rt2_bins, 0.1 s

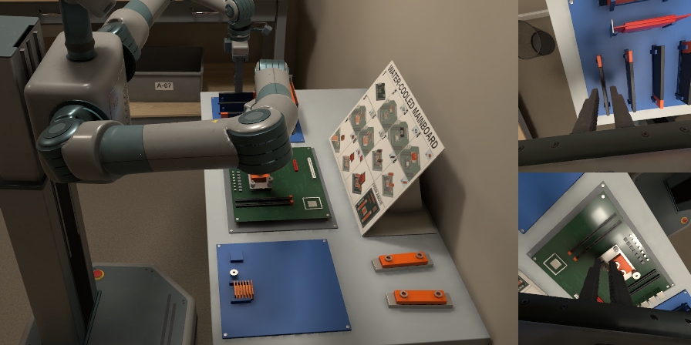R 490 -33 952, 0 -1 -100, -75 66 -1, 16. L 403 425 922, 0 0 -100, 11 -99 0, 23. Base. Camera 444 -1229 1863, 2 79 -61, 100 0 4

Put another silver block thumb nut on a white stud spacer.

0 128 144 126 128 127 156 234 128 128 128 128 128 128 209 128 128 128
